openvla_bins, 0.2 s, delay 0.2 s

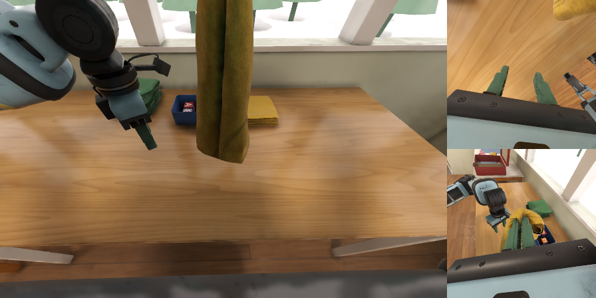R 38 -251 146, -88 1 48, 19 -91 36, 4. L -180 -30 354, 0 64 77, 52 66 -55, 49. Base. Head -1 50. Camera 418, 0 -65 -76

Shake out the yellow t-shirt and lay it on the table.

128 128 128 128 128 128 14 128 128 128 128 128 128 113 128 128 128 128 128
